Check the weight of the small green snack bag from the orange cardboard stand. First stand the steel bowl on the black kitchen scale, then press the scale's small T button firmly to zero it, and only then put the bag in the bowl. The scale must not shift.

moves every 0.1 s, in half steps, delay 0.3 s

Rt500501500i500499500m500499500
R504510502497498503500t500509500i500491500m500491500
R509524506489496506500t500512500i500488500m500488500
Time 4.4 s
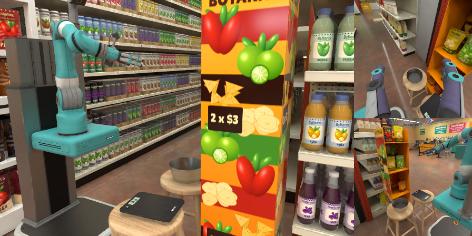C512 R451499532579534551555497417106t500437622i510562623m490562623e370464555

R517544511480494511500t500511499i500489499m500489499
R524564516470492516500t500508499i500490499m500490499
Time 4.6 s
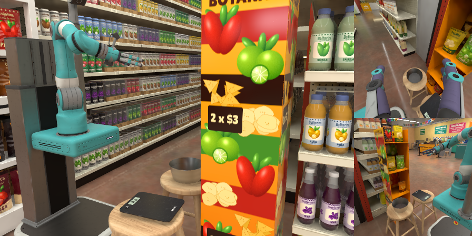C512 R451500532578535551556497417106t500439623i510559624m490559624e370464555

R530582521461490521500t500507500i500489500m500489500
R531594524454488522500t500506500i500488500m500488500
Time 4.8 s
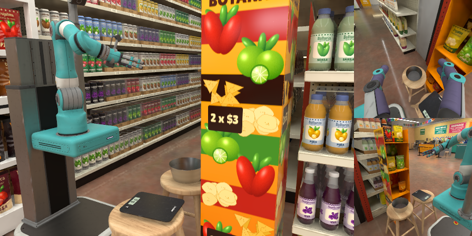C512 R452502533577539551557494418092t500446623i510552624m490552624e370463554

R531598524452486523500t500506500i500488500m500488500
R530600523450484523500t500507500i500488500m500488500
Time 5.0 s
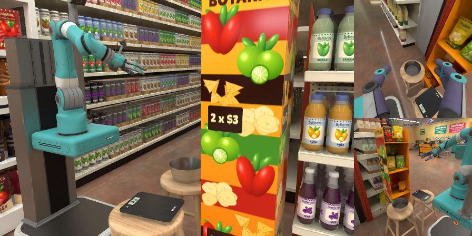C512 R456513535571553547562487422079t500452622i510545623m490545623e370463552

R530602523451484519500t500508500i500488500m500488500
R529602525452484517500t500508500i500495500m500495500
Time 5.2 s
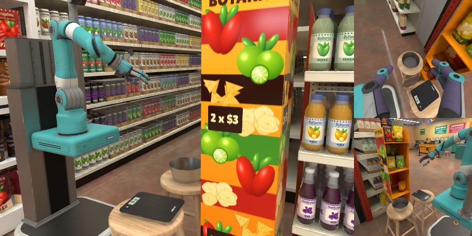C512 R459524538563566540567479429068t500455622i510538623m490538623e372463550

R529602525453486513500t500509500i500495500m500495500
R531602525458486509500t500509500
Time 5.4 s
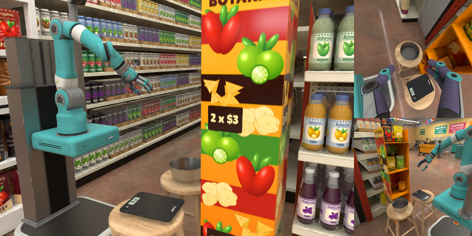C512 R461532539557575533572474435060t500459622i510533623m490533623e374463548

R530602527462484504500t500501500i500498500m500498500
R528604527465484501500t500508499i500491499m500491499
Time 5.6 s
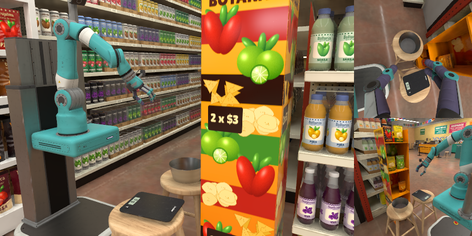C512 R465546542549585520578467447049t500465622i510528623m490528623e382463546

R523590522471484497500t500504500i500499500m500499500
R517568518480488496500t500507499i500495499m500495499
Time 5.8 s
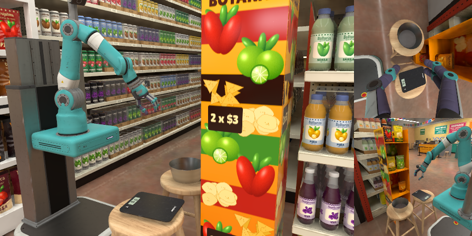C512 R467554544547587513581463454044t500469622i510527623m490527623e387464545

R513556512486490497500t500501500i500503500m500503500
R514552512488490497500
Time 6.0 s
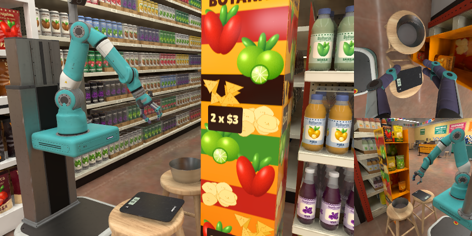C512 R471567548547588504584457466036t500472622i510523623m490523623e400468547

R517564516487486495500
R521584522486480492500
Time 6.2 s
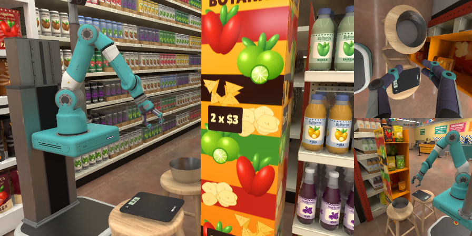C512 R472571549548588502584455470034t500474622i510523623m490523623e403469548

R526600526485476490500
R529604525487474488500
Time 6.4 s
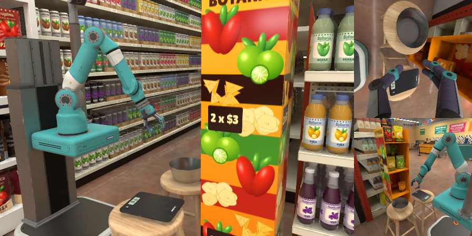C512 R474579550549587499585452478037t500474622i510525623m490525623e412473550

R525600523492474488500
R520590521496476490500
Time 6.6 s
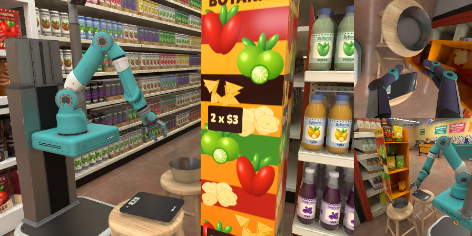C512 R477590553552585498585448488038t500473622i510525623m490525623e422480552

R513570516497480492500
R508550512499484493500
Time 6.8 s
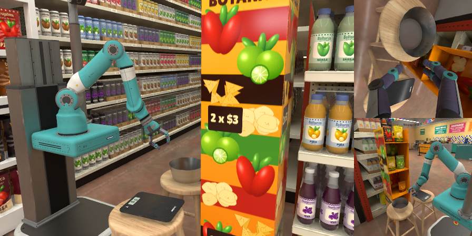C512 R479598555554584500584446495038t500473622i510525623m490525623e427485553

R503530508500490496500
R501512503
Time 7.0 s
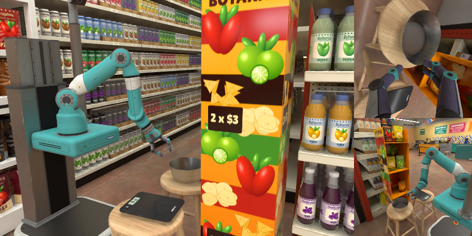C512 R481607557557582503582443503038t500473622i510525623m490526623e434494554

hold
hold
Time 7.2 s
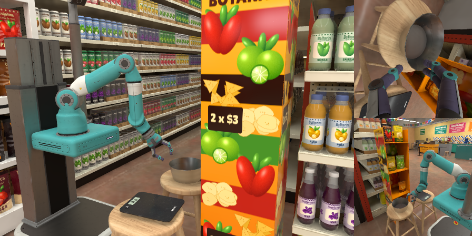C512 R482611559559581506580441508038t500473622i510526623m490526623e438499554

hold
R505512504t500505500i500496500m500496500
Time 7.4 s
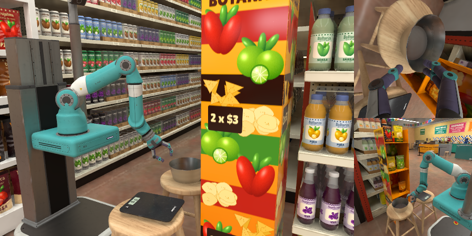C512 R482612559559581506580441508038t500473622i510525623m490526623e439501554

R511526509
R514542512i500496500m500496500
R517548511t500504500i500496500m500496500
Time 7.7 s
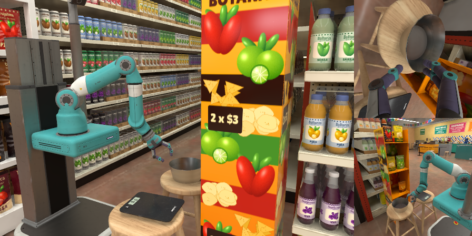C512 R482612559559581506580441508038t500473622i510526623m490526623e439501554

R516550509t500504500i500496500m500496500
R514548503t500504500i500496500m500496500
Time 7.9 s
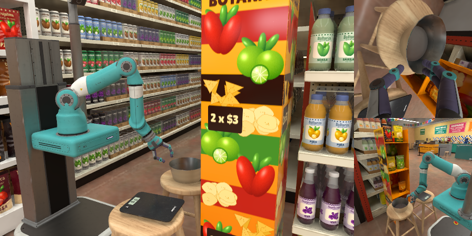C512 R483615560559581506580441508032t500477622i510523623m490523623e440504555

R511542500t500504500i500496500m500496500
R507530499t500504500i500496500m500496500
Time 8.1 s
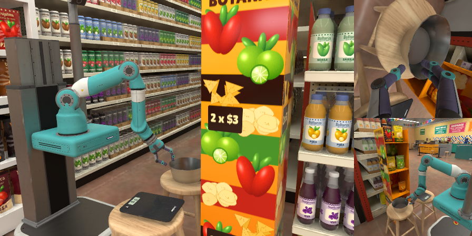C512 R485621561559581506580441508027t500479622i510521623m490521623e444511557

R502516501t500504500i500496500m500496500
Rt500504500i500496500m500496500
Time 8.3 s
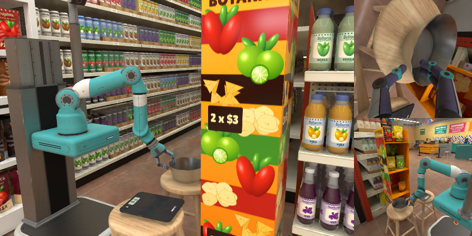C512 R486625562559581506580441508023t500481622i510519623m490519623e445514557

R500500500t500504500i500496500m500496500
Rt500504500i500496500m500496500
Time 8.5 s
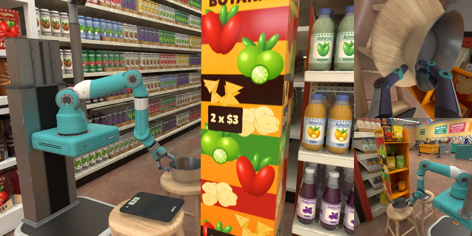C512 R487629561559581506580441508018t500484622i510516623m490516623e446518557

Rt500504500i500496500m500496500
Rt500504500i500496500m500496500
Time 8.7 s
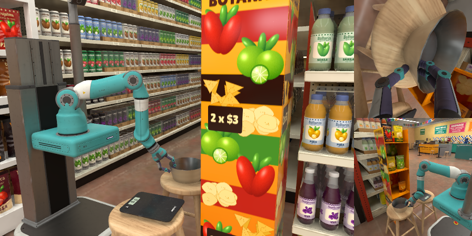C512 R487629562559581506580441508014t500486622i510514623m490514623e446518557

Rt500504500i500496500m500496500
Ri500496500m500495500
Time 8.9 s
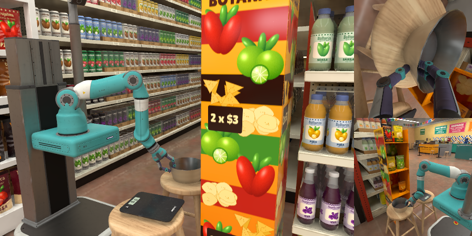C512 R487629561559581506580441508010t500488622i510512623m490512623e446518557

Rt500499500i500495500m500501500
Ri500495500m500501499
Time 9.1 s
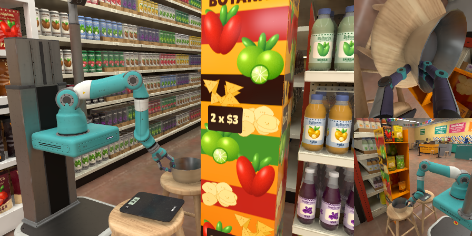C512 R487629561559581506580441508005t500490622i510509623m490510623e446518557

Rt500506498i500497499m500494498
Rt500517491i500490494m500486494
Rt500518491i500489494m500485494
Rt500518490i500487493m500484493
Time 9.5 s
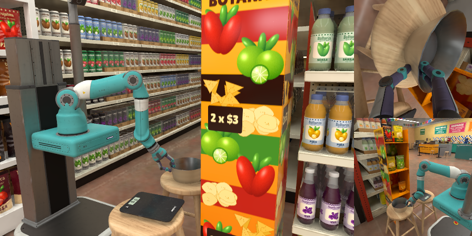C512 R487629561559581506580441508003t500490622i510506623m490510623e446518557

R500496500t500518489i500486492m500483492
R502482501500504500500t500518490
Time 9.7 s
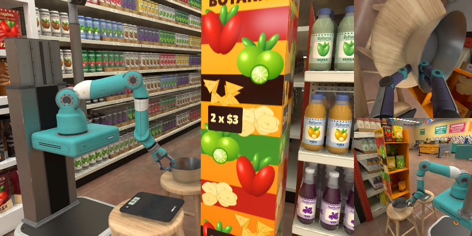C512 R487629561559581506580441508000t500492622i510505623m490508623e446518557

R501462498500506500500
R496446488500512500500
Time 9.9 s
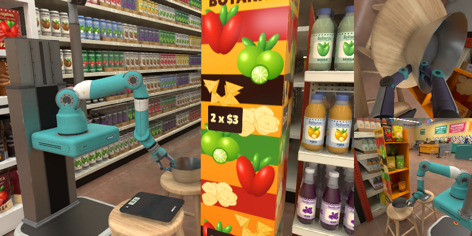C512 R487629561559581506580441508000t500494621i510505622m490508623e446518557

R489440474500516500500
R482452448500522500500t500519489i500485492m500483491
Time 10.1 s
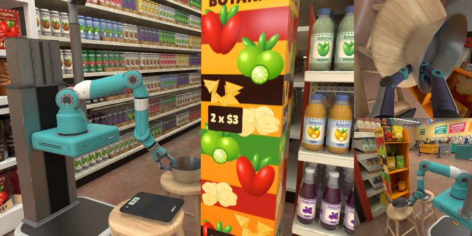C512 R487627562559581505580441507000t500494621i510505622m490507623e445514557

R473472422500526500500t500521487i500483490m500481490
R466488404500530500500t500524485i500481489m500479488
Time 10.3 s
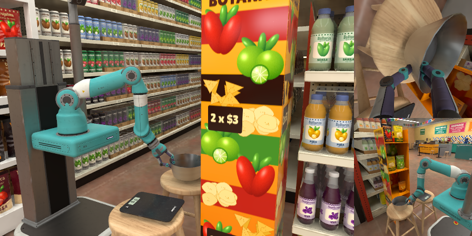C512 R487622561559581504581441505000t500494621i510505622m490507623e444511557

R462496396498532499500t500525484i500480488m500478488
R459500395498532499500t500524484m500478487
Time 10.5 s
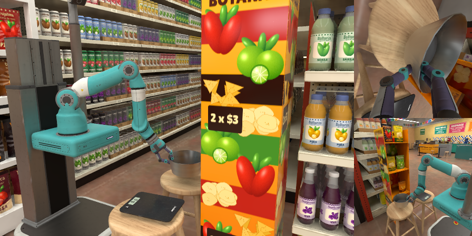C512 R484616553559581498581441497000t500494621i510505622m490507623e441504552

R456500396498530499500m500477487
R452498396500530500500
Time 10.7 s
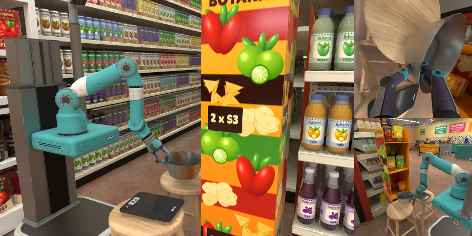C512 R482615546558581493580441490000t500494621i510505622m490507623e441504549

R450498400500530500500
R449498404498528499500
